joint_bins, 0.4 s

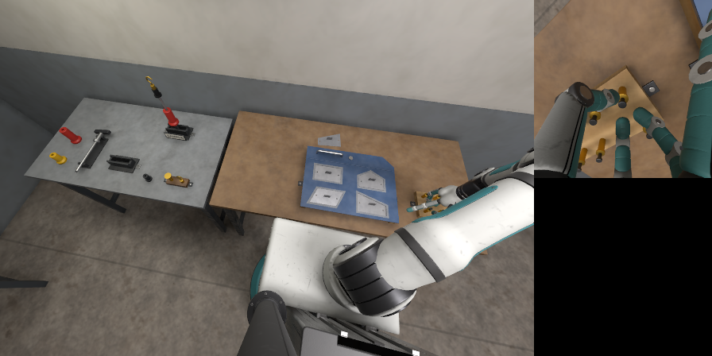R joints 49 52 95 0 33 -51, 427 -418 79, 0 0 -100, 100 4 0, 25, tips 0 -20 146, 111 -36 131, 12 17 147, -12 17 147, -113 -36 129. Torso joints 837. Base. Camera 3 198 922, 43 10 -90, 22 -98 0

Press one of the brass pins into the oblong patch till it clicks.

128 140 123 128 121 128 41 128 128 128 128 128 128 128 128 128 128 128 128 128 128 128 128 128 128 128
